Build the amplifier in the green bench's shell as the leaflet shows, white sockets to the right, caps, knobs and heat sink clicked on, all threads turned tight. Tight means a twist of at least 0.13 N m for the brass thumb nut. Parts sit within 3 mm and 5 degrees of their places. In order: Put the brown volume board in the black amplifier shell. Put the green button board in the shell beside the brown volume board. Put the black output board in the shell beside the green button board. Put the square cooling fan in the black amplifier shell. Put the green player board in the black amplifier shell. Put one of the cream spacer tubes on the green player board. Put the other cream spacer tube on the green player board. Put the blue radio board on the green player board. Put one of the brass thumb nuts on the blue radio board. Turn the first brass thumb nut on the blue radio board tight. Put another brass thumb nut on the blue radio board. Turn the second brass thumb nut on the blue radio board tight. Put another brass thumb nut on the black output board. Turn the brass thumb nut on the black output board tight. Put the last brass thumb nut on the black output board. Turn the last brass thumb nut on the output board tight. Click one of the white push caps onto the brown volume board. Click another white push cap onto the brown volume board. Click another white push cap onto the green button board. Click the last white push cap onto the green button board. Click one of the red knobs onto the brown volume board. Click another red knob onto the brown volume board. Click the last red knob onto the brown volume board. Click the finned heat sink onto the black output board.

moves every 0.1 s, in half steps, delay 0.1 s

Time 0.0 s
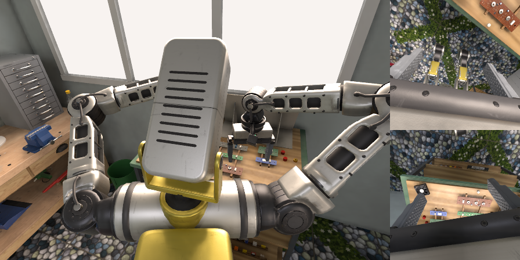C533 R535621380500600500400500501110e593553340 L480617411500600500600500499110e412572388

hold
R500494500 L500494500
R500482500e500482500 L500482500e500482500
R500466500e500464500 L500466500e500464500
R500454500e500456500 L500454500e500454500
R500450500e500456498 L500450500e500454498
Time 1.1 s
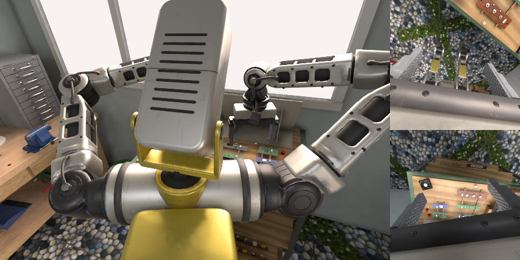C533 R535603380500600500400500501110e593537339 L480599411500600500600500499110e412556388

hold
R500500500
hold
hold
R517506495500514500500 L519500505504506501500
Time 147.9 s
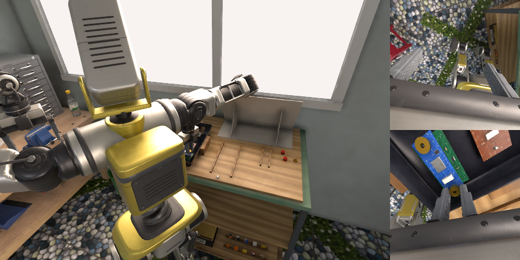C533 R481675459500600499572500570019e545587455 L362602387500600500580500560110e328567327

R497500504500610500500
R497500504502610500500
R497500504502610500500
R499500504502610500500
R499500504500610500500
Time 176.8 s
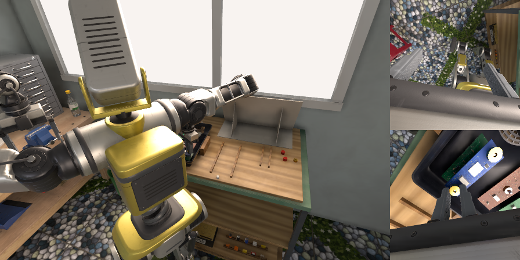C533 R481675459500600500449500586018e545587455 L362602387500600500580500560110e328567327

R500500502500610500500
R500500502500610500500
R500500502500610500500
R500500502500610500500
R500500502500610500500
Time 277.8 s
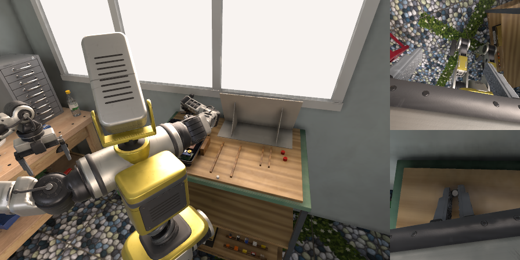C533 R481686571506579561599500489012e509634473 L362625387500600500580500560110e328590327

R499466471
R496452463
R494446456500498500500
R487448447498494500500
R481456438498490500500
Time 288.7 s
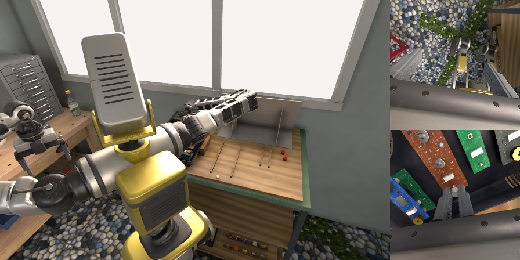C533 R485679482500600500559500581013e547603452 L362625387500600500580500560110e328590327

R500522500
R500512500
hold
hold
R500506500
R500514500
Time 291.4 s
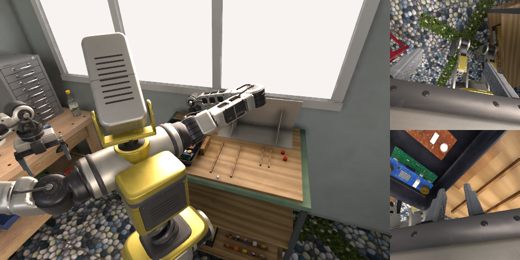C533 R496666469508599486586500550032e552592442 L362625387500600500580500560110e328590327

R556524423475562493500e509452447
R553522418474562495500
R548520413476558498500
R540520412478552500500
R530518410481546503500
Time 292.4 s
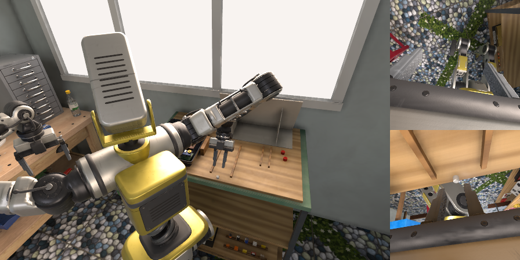C533 R516675429482587453593500464032e553573417 L362625387500600500580500560110e328590327

hold
hold
R497516493
R494530487
R495536483498500500500
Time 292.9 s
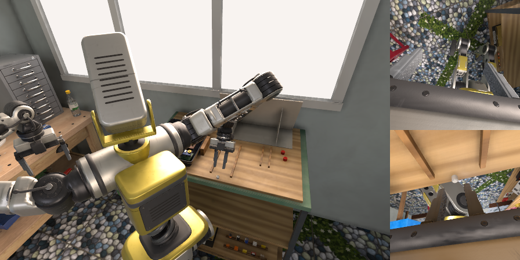C533 R516677428482587454593500464032e553573417 L362625387500600500580500560110e328590327

R495536483
R495532485
R494526487
R495514491
hold
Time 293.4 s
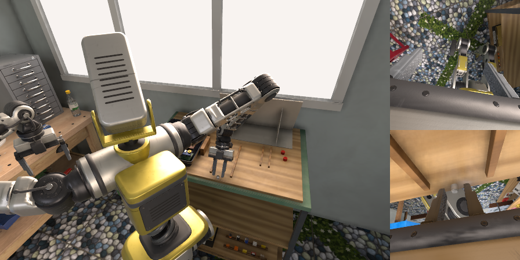C533 R514686424482586453593500464032e554577425 L362625387500600500580500560110e328590327

R500500500
hold
R502500500500500500468
hold
R500500500
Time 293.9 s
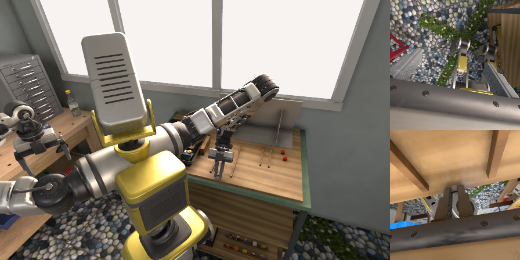C533 R514686423482586453593500464012e554578425 L362625387500600500580500560110e328590327

hold
R500496502
R504480511
R508460522e500482465
R511446530e499480457
R507442538
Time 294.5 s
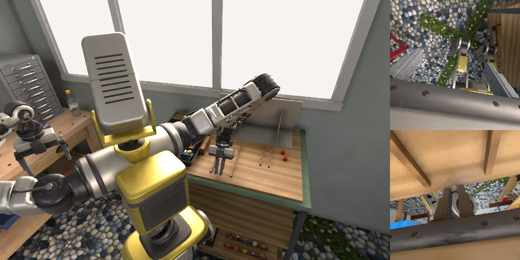C533 R515682426482586453593500464013e554575421 L362625387500600500580500560110e328590327

R493446552
R477454563
R458470574
R445484580
R435494582
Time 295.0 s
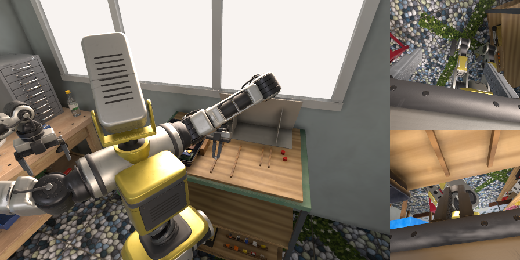C533 R511669441482586453593500464013e554575422 L362625387500600500580500560110e328590327

R431498581e496566581
R428500583e490574581
R428500583502500500500e484578576
R428502583
R430502583
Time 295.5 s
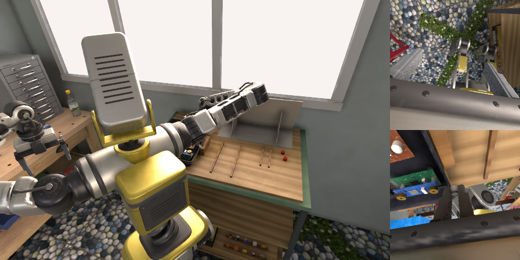C533 R493668463482586453593500464013e552593443 L362625387500600500580500560110e328590327

R430502583
R430500583
R429500581
R429502581
R430502583
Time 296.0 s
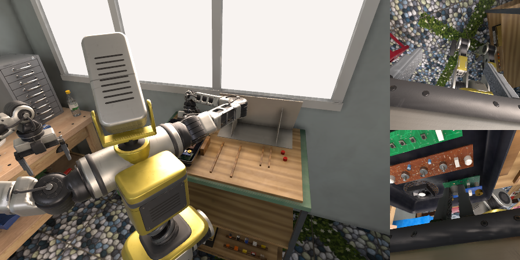C533 R474668485482586453593500464013e537617462 L362625387500600500580500560110e328590327

R430504583
R433512579
R443522571
R466534545
R487542518
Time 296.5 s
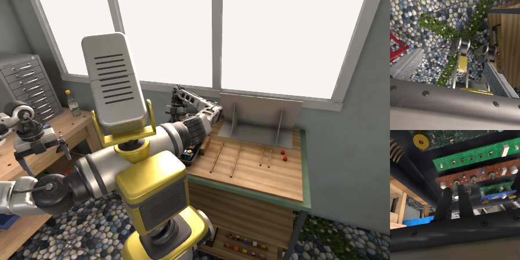C533 R456670506482586452593500464013e510628476 L362625387500600500580500560110e328590327

R499530504
hold
hold
R502500500
hold
R502504502
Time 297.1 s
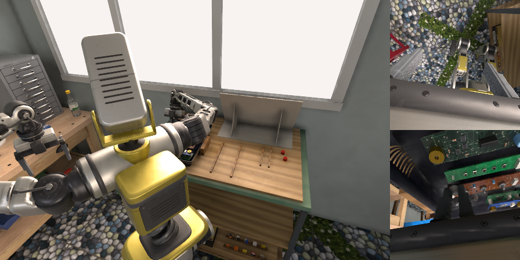C533 R454676509482586453593500464013e507629476 L362625387500600500580500560110e328590327

R503508505
R502514502
R500520500
R500522500
R500520500
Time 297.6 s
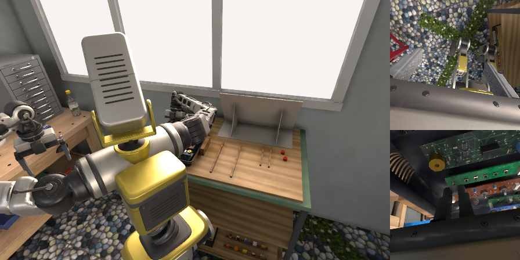C533 R455679509482586453593500464013e506630476 L362625387500600500580500560110e328590327

hold
R502504500
hold
hold
R502508502
R502514502
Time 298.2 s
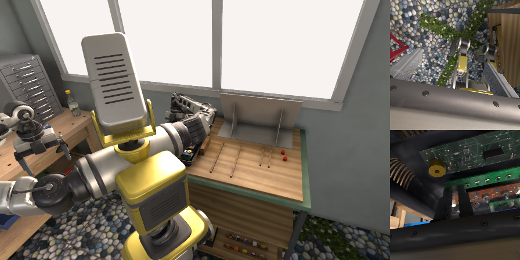C533 R455681509482586453593500464013e506631476 L362625387500600500580500560110e328590327

R502512500
hold
R502506502
R502502502
hold
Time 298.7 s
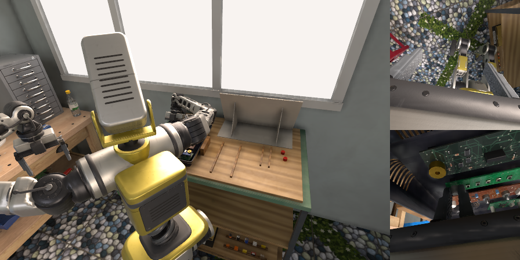C533 R455682509482586453593500464012e505631476 L362625387500600500580500560110e328590327

hold
R502500502
hold
R502500502502500500510
R502500502502500500508
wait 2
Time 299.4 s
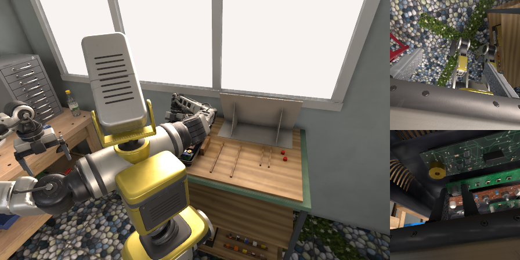C533 R455682509482587453593501464021e506631476 L362625387500600500580500560110e328590327

R500496500
R499480506502498498500
R497462516509492495511
R493458537522478492500
R491462561536466490500
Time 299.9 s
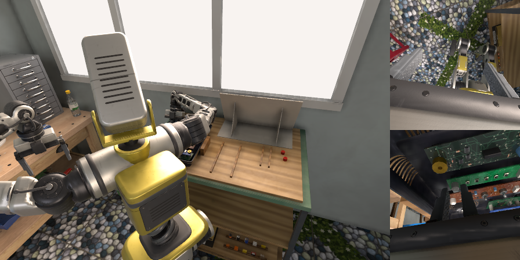C533 R455678511484588456594500466029e505629476 L362625387500600500580500560110e328590327

R491466576546460492500
R490468581550456495500
R489470583551454499500
R487472585553454501500
R489476585552454507500
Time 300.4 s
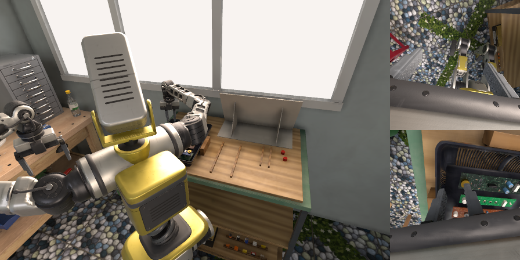C533 R452668530500600492600501503031e498621480 L362625387500600500580500560110e328590327

R489486583549456511500
R492516570541464511500
R493546550531474510500
R497556526517486507500
R499548508
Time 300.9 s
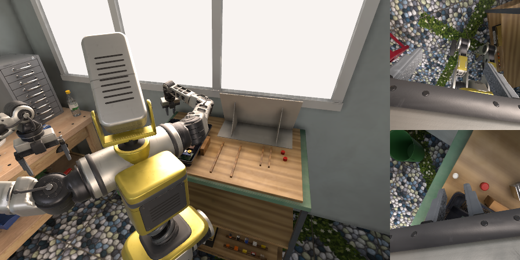C533 R449669550489595529592499538031e502622479 L362625387500600500580500560110e328590327

R500528500
hold
hold
hold
R497516506
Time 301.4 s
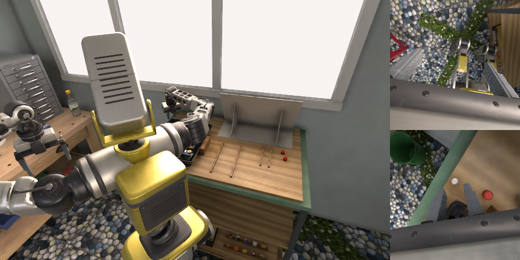C533 R449676551486594531592500540031e503625478 L362625387500600500580500560110e328590327

R496530511
R496536513
R496536511
R494532511
R496526509
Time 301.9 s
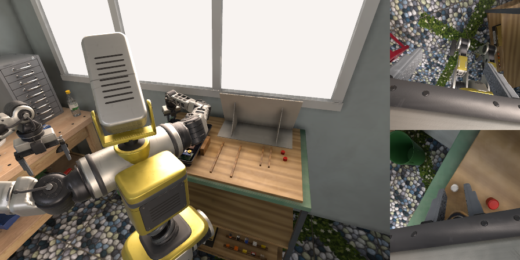C533 R448684553486594531592500540031e499627478 L362625387500600500580500560110e328590327

R499514506
hold
R500500500
hold
R500500500500500500468
hold
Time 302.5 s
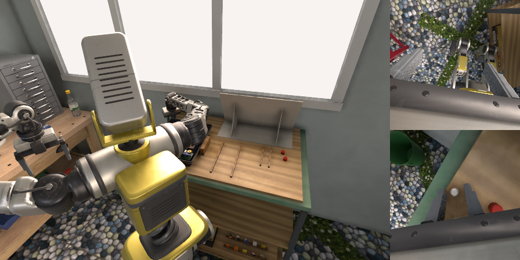C533 R448687555486594531592500540031e496629478 L362625387500600500580500560110e328590327

hold
hold
R500496500
R500476500
R500454500
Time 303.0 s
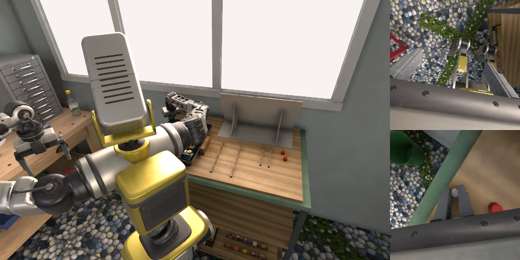C533 R448686554486594531592500540013e496628478 L362625387500600500580500560110e328590327

R503436494500498500500
R511432486500496500500
R525440464500490500500
R541458440498484500500
R554478424498480502500
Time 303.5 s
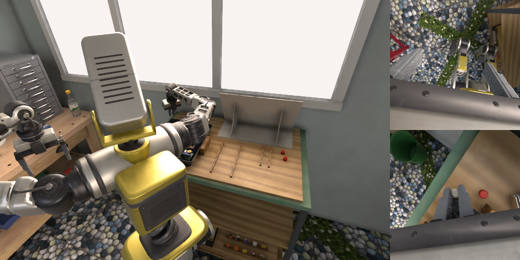C533 R451670549485594531589499545013e505623478 L362625387500600500580500560110e328590327

R560492415498476502500
R561500409498476500500
R561500407498476500500
R561502407498474500500
R563502410498474500500
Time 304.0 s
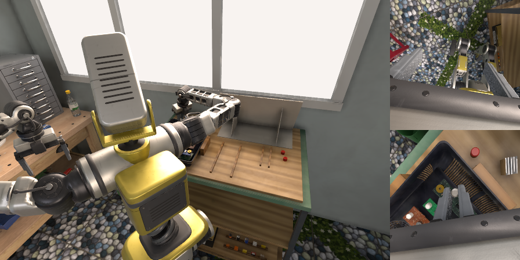C533 R468668526479594527578500563013e532617466 L362625387500600500580500560110e328590327

R563504410498476500500
R561506409498476502500
R558514413500476502500e550436426
R552524422500480500500
R533536451498488500500
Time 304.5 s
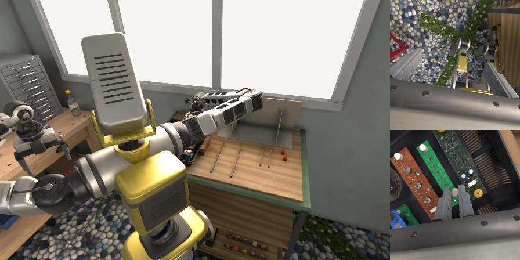C533 R484670502473594522562500578013e551600447 L362625387500600500580500560110e328590327

R513542482498494500500
R502528498
hold
hold
hold
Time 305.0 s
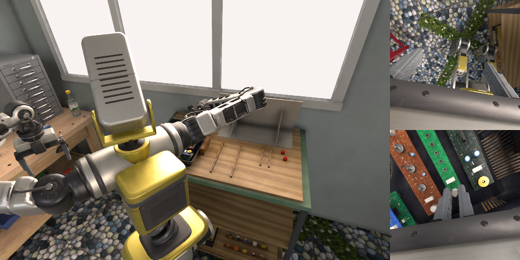C533 R487676498472594520559500581013e552597443 L362625387500600500580500560110e328590327

R498504502
R496508499
R498516500
R498520500
R500520500
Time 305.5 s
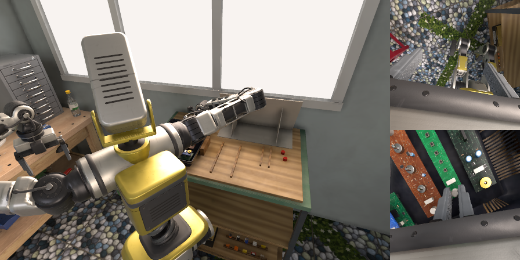C533 R486679498472594520559500581013e552598444 L362625387500600500580500560110e328590327

R500518500
R500512500
hold
hold
hold
R500506500
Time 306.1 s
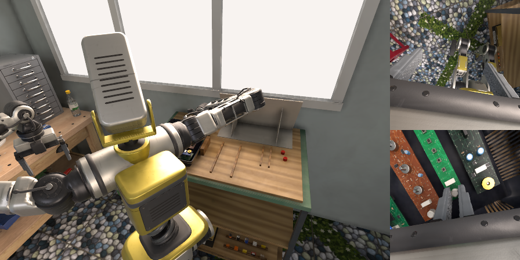C533 R486682498472594520559500581013e551599445 L362625387500600500580500560110e328590327

R500512500
R500512500
hold
R500506500
R500502500
R500500500
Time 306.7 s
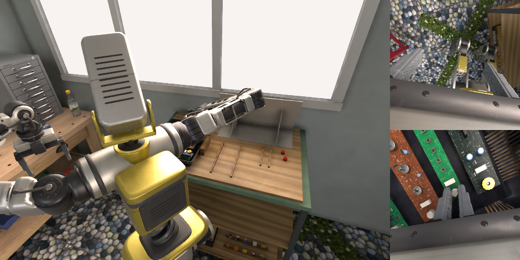C533 R486682498472594521559500581013e551599446 L362625387500600500580500560110e328590327

hold
hold
R500500500500500500510
R500500500500500500508
hold
hold
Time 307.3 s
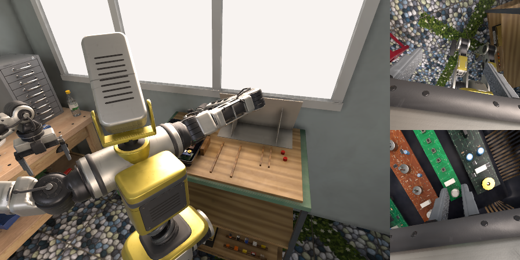C533 R486682498472594520559500581022e551599446 L362625387500600500580500560110e328590327

R505488497
R509468494
R521452487
R534446482498500500500
R551454475496500497517
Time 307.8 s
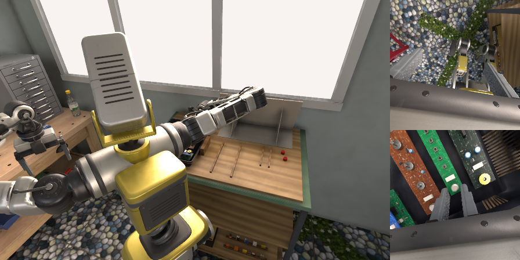C533 R488676496472594520559500581021e553595442 L362625387500600500580500560110e328590327

R569470468497500495500
R584486464495500493500e514464433
R592498462495500493500e512472431
R596506462495500493500
R598508461495500493500
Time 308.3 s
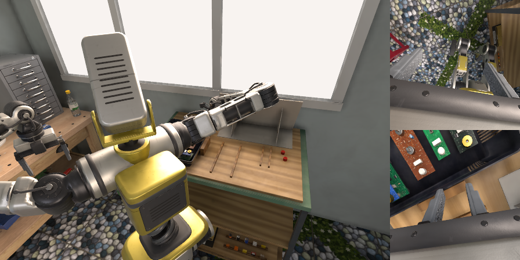C533 R507669488476596517559500581038e557585424 L362625387500600500580500560110e328590327

R600508461493500493500
R600508461493500493500
R598508461493500493500
R599508459495500491500e502502454
R599508459495500491500
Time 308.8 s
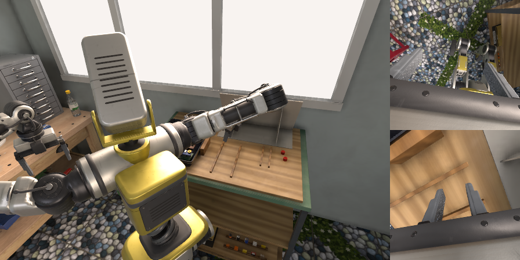C533 R534671477482598512559501581038e558580410 L362625387500600500580500560110e328590327

R598508461493500493500
R598508461493500493500
R598506461494500491500
R598506461495500491500
R600508461495500493500
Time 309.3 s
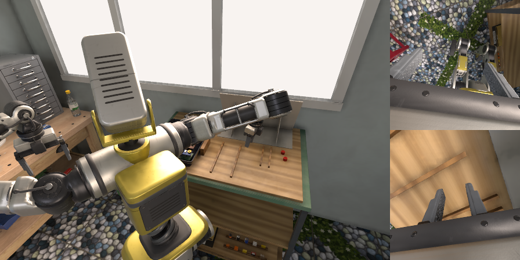C533 R561673466489599507559500581038e558582401 L362625387500600500580500560110e328590327

R600508461495500493500e504520487
R598508461494500491500e506522491
R596508460494500491500
R592508462495500493500
R581506468495500493500
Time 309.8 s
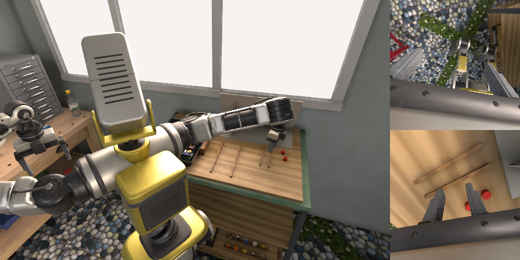C533 R588675455496600502559500581038e559587398 L362625387500600500580500560110e328590327

R561504476
R537502486499500496500
R515500495
hold
hold
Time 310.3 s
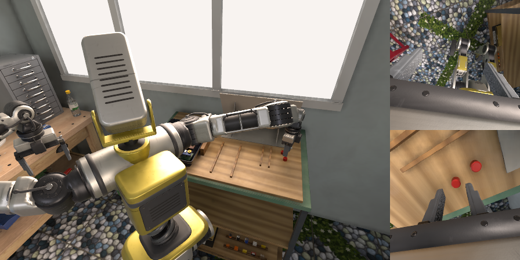C533 R602676449499600500559500581038e560590399 L362625387500600500580500560110e328590327

R500514500498500500500
R502528502
R502536502
R502536500
R502532500
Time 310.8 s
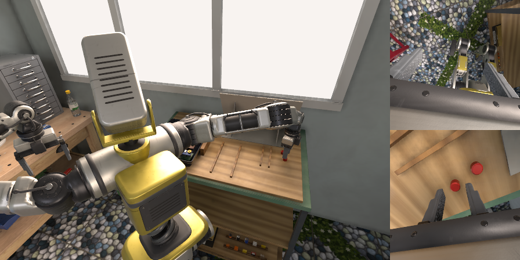C533 R602681450500600499559501581038e561593401 L362625387500600500580500560110e328590327

R502526500
R500514500
hold
R498500500
hold
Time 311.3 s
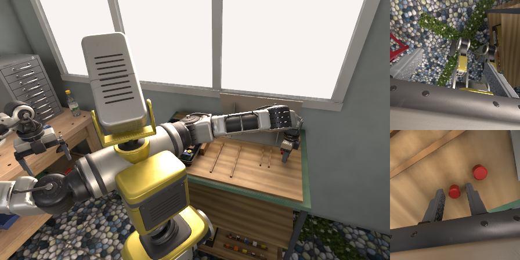C533 R602687450500600499559501581038e562596402 L362625387500600500580500560110e328590327

R500500500500500500462
hold
hold
hold
R500496500
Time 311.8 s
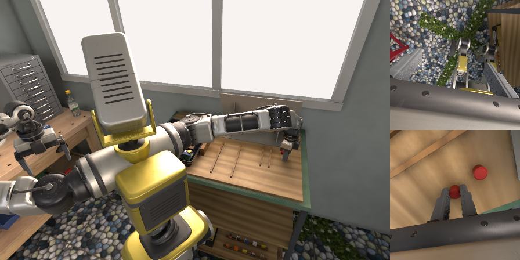C533 R602687450500600499559501581019e562596402 L362625387500600500580500560110e328590327

R500478500
R496458501
R472450509
R444454516e487456481
R420468524e486458485
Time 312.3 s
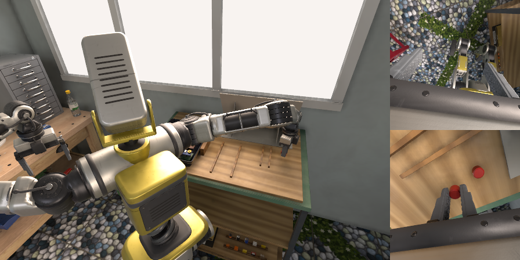C533 R598678451500600500559500581019e560591400 L362625387500600500580500560110e328590327

R408480528500500500500e487460494
R401488529
R399490531
R397490530
R397490530
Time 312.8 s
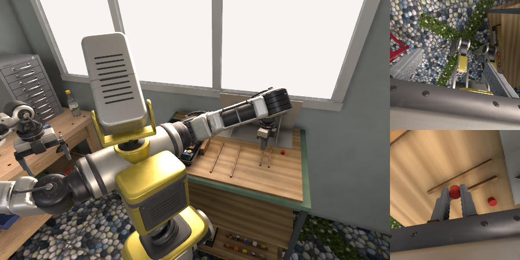C533 R572673459501600499559500581019e557580400 L362625387500600500580500560110e328590327

R397490530
R397492532e497490530
R397492530e498494534
R397490530
R397490530
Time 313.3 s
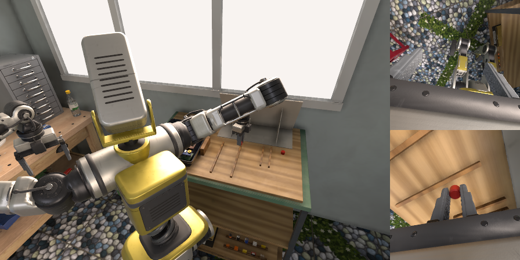C533 R544670467501600499559500581019e555574408 L362625387500600500580500560110e328590327

R397492530
R397492530
R397490530
R399490533
R397490530e497548573
